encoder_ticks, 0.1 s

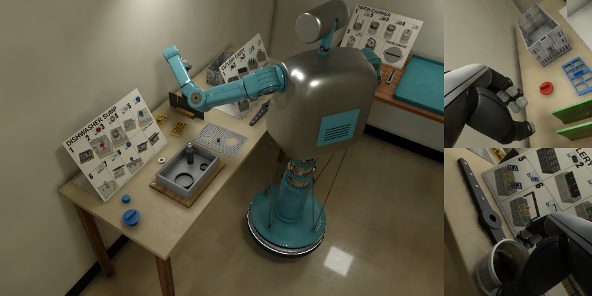R joints 12 25 -33 126 40 -67 -25, 370 -48 48, 18 14 -97, 36 91 20, 66, tips 15 2 125, 24 83 125, 6 82 125. L joints 42 51 -6 76 71 -83 -38, 537 460 151, -1 0 -100, -84 54 1, 24, tips 15 -28 125, 24 -66 125, 7 -67 125. Torso joints 307. Base. Camera -992 852 1241, 65 -27 -71, -34 -94 4
2189,2334,1676,3481,2498,1290,1767,66,15,2,125,24,83,125,6,82,125,2525,2625,1985,2913,2856,1107,1620,24,15,-28,125,24,-66,125,7,-67,125,307,0,0,2048

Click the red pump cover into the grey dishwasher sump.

2189,2334,1676,3480,2500,1290,1766,51,15,14,125,23,77,125,6,76,124,2577,2546,1919,2851,2809,1147,1586,24,15,-28,125,24,-66,125,7,-67,125,307,0,0,2048
